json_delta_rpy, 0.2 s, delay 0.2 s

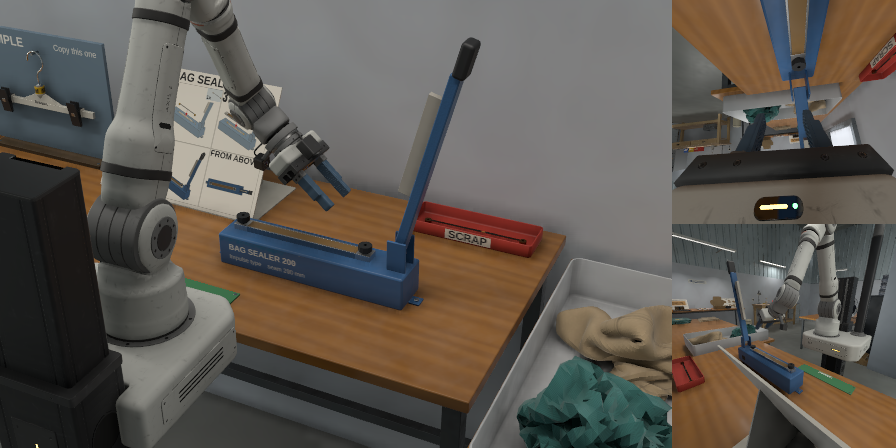R 432 -164 1006, -5 -76 -65, 100 -9 2, 50. Base. Camera -928 -827 1803, 78 38 -49, 43 -90 -1

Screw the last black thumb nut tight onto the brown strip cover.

{"arm": {"position": {"x": 0.0, "y": 0.5, "z": -0.4}, "rotation": {"roll": 0.0, "pitch": -0.2, "yaw": 0.1}}}
